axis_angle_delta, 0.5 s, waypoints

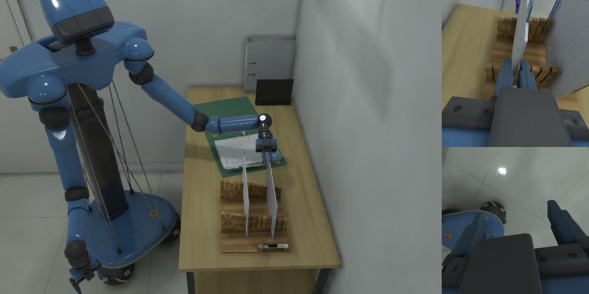R 459 -443 713, 0 0 -100, 0 -100 0, 94. L 711 383 947, 63 -65 -42, -72 -69 -2, 13. Base. Camera 1364 -660 2155, -50 55 -67, 74 67 1

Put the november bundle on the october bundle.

right position: 0.0 0.0 0.0
left position: 0.0 0.0 0.0; rotation: 0.22 -0.03 0.97 0.1; gripper: 0.0
base: 0.0 0.0 0.0
